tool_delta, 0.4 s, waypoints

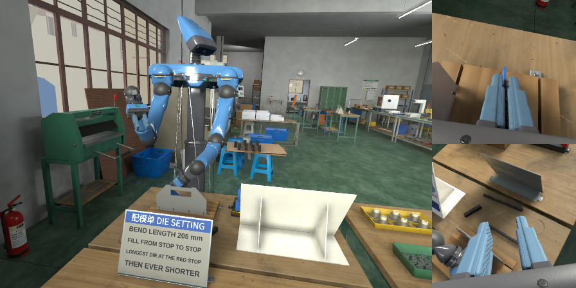R -328 182 1094, 40 63 -66, -85 0 -52, 32. L -244 532 1181, -75 65 13, 17 0 99, 7. Base. Camera 1484, 1 22 97, 100 -4 0

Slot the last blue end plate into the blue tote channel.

R501500500 L509500490501500500493 B500500500
